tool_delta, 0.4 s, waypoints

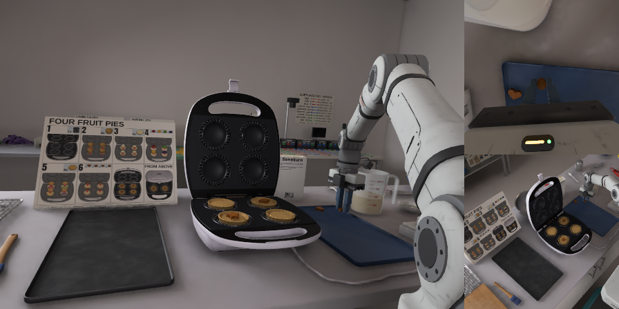R 388 294 952, 0 100 1, 47 1 -89, 19. Base. Camera 327, 1 15 99, 100 -7 0

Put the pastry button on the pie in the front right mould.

R405524465500499478498 B500500500
